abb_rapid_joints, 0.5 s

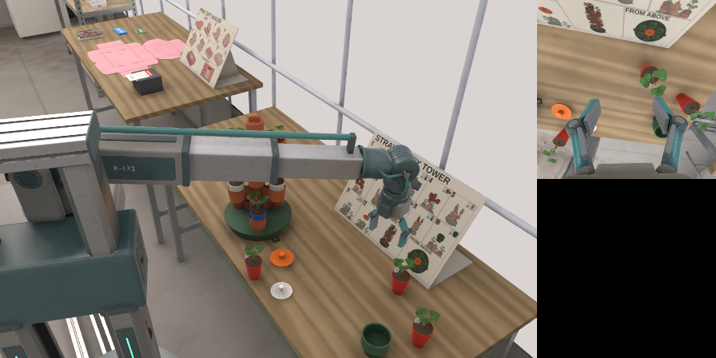R joints 97 85 175 176 0 -85 -40, -43 -801 880, 1 0 -100, -83 -55 -1, 78. Torso joints 694. Base. Camera -874 -339 1729, 79 -14 -59, -18 -98 -2
MoveAbsJ [96.7,84.6,175.0,175.6,0.4,-84.8,-40.3], vmax, fine, tool0;
g_MoveTo 78.3;
Set_torso [694.4];
Set_base [0.0,0.0,0.0];

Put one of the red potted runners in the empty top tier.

MoveAbsJ [99.4,82.2,200.0,200.6,0.3,-82.2,-42.9], vmax, fine, tool0;
Set_base [-0.2,-0.1,0.0];
